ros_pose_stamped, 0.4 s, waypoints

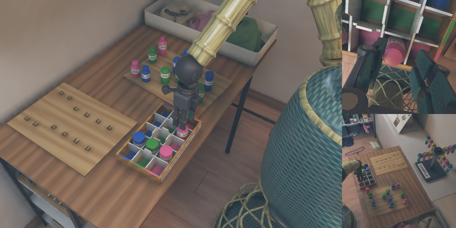R 472 164 916, 1 0 -100, 13 -99 0, 46. Camera 58 753 1726, 42 -53 -74, -76 -65 3
pose: {position: {x: 0.4722, y: 0.1641, z: 0.9157}, orientation: {x: -0.998, y: -0.067, z: -0.004, w: 0.002}}
gripper: {position: 0.0462}

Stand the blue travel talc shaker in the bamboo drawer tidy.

pose: {position: {x: 0.5291, y: 0.1046, z: 0.9268}, orientation: {x: -0.997, y: 0.073, z: 0.000, w: 0.001}}
gripper: {position: 0.0601}
